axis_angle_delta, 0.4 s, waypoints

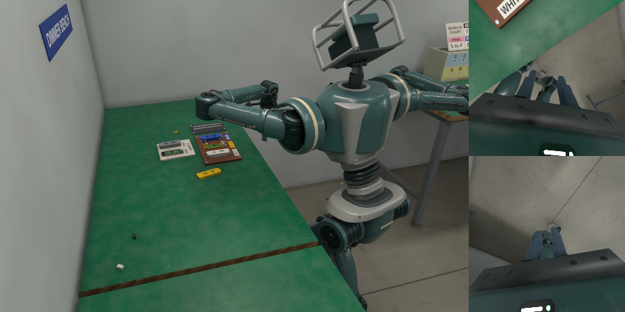R 180 -458 885, 0 0 -100, -86 -51 0, 19. L 361 96 877, 1 0 -100, 47 -88 0, 42. Base. Camera -718 905 1560, 74 -44 -50, -52 -85 -2

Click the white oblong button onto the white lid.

right position: 0.0 0.0 0.0; rotation: -0.96 -0.26 -0.05 0.1
left position: -0.4 11.9 0.0; rotation: -0.01 0.00 1.00 26.9; gripper: 4.5
base: 0.0 0.0 0.0
